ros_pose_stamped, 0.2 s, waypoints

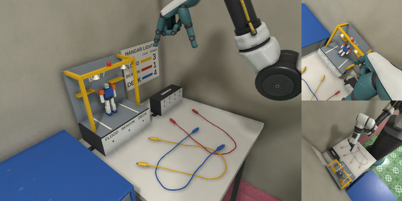R 526 -307 376, 0 0 -100, 100 0 0, 72, tips 15 -12 123, 15 106 124, 6 44 74, -10 39 67, -21 39 60. Base. Camera 357 224 497, 38 -79 -48, -91 -40 -7
pose: {position: {x: 0.5264, y: -0.3070, z: 0.3761}, orientation: {x: -0.707, y: -0.708, z: 0.000, w: 0.002}}
gripper: {position: 0.0719}
thumb: {thumb_x: 0.0151, thumb_y: -0.0123, thumb_z: 0.1230}
index: {index_x: 0.0153, index_y: 0.1055, index_z: 0.1238}
middle: {middle_x: 0.0060, middle_y: 0.0437, middle_z: 0.0744}
ring: {ring_x: -0.0101, ring_y: 0.0394, ring_z: 0.0674}
little: {little_x: -0.0210, little_y: 0.0387, little_z: 0.0599}
base: {forward: 0.0000, left: 0.0000, turn_left: 0.000}

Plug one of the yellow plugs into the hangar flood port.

pose: {position: {x: 0.5275, y: -0.3072, z: 0.3755}, orientation: {x: -0.707, y: -0.707, z: 0.002, w: 0.001}}
thumb: {thumb_x: 0.0149, thumb_y: -0.0120, thumb_z: 0.1231}
index: {index_x: 0.0154, index_y: 0.1056, index_z: 0.1241}
middle: {middle_x: 0.0059, middle_y: 0.0436, middle_z: 0.0748}
ring: {ring_x: -0.0101, ring_y: 0.0404, ring_z: 0.0665}
little: {little_x: -0.0215, little_y: 0.0393, little_z: 0.0603}
base: {forward: 0.0201, left: 0.0426, turn_left: 0.075}
